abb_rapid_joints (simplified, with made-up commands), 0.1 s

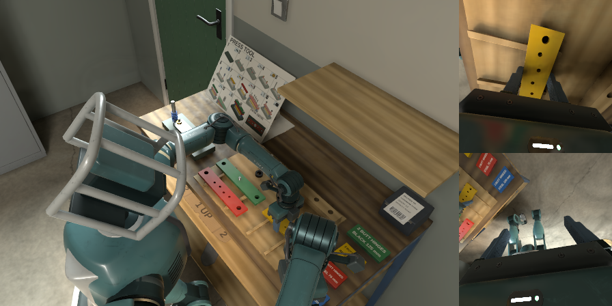R joints 140 43 -108 105 -51 98 -121, 375 -181 337, 0 0 -100, 0 -100 0, 110. L joints 77 41 -87 99 -100 86 -4, 467 178 28, 0 0 -100, 88 47 0, 48. Torso joints 337. Base. Camera 194 -481 1055, 10 70 -71, 99 -14 0
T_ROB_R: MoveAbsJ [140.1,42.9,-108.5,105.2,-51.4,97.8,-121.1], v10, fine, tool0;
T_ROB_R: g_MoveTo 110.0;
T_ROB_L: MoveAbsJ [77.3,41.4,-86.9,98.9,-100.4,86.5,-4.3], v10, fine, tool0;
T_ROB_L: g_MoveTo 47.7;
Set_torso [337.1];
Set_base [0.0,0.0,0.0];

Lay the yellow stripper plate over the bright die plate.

T_ROB_R: MoveAbsJ [140.1,43.1,-108.5,105.4,-51.4,97.7,-121.0], v10, fine, tool0;
T_ROB_L: MoveAbsJ [78.3,41.8,-87.2,99.5,-99.6,86.7,-4.2], v40, fine, tool0;
T_ROB_L: g_MoveTo 36.2;
Set_base [-0.1,0.2,0.0];
